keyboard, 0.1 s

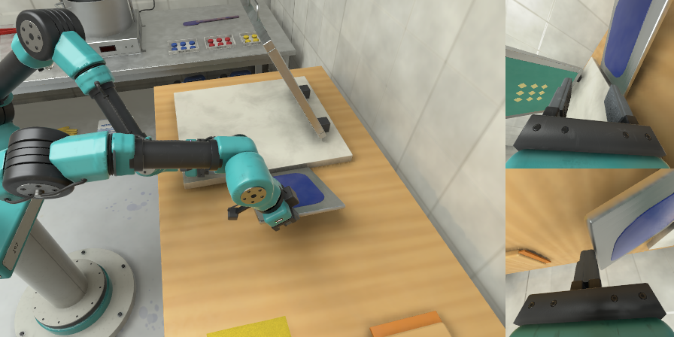R 86 654 451, 50 86 13, -21 -2 98, 0. L -86 665 659, 99 8 8, -4 92 -39, 55. Camera 784, 0 73 68, 100 0 0

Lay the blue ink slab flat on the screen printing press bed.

R> a1 r8 w4 L> d4 f4 s18 k2 q2 l1
